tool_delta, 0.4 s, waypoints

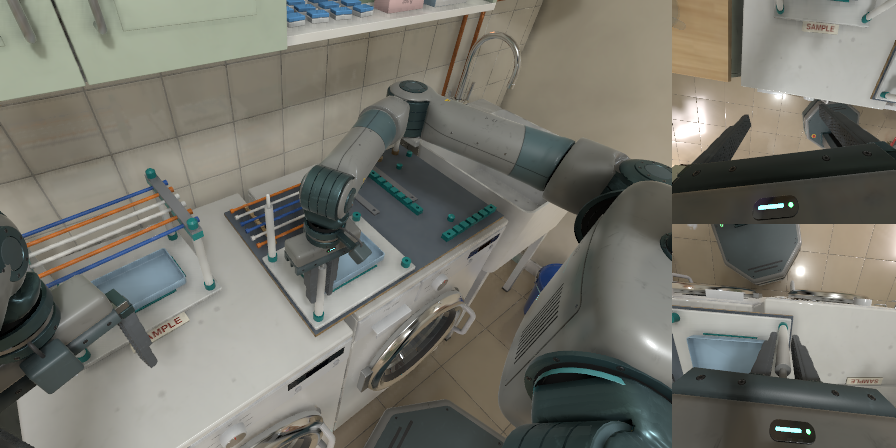R 10 614 431, -1 100 0, -83 -1 -55, 27. L -253 472 162, 0 100 0, 58 0 82, 128. Base. Camera 736, 5 70 71, 100 -7 0

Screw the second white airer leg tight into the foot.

R500500500500500375500 L500500500500500500500 B500500500
